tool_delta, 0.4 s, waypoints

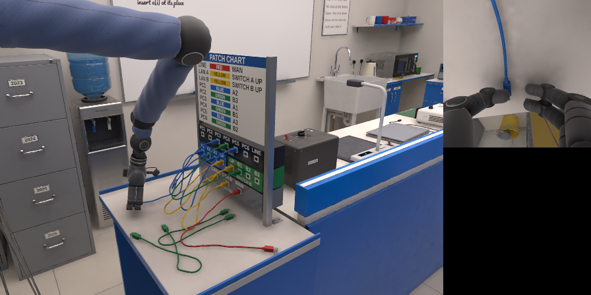R -363 643 1138, -22 97 -2, 28 5 -96, 24, tips 0 -24 159, 15 23 160, -15 22 160. Base. Camera 1464, -1 34 94, 100 2 0

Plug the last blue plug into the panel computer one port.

R505473494492511496501t500499500i500500501m500500500 B500500500
